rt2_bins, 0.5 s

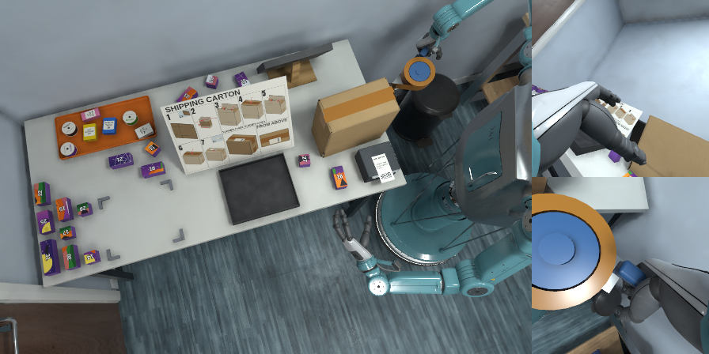R 244 -420 920, -57 20 -80, 63 -52 -58, 0, tips 1 32 121, 16 39 71, 6 39 66. L 477 231 973, 11 -99 -1, -86 -9 -50, 96, tips 15 12 123, 21 -104 125, 5 -107 125. Base. Camera 698 530 2226, 6 -29 -96, -99 -17 -1

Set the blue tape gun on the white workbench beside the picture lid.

0 128 128 128 128 128 128 255 128 128 128 128 128 128 128 128 128 128 128 128 128 128 128 1 128 128 128 128 128 128 128 128 128 144 72 147
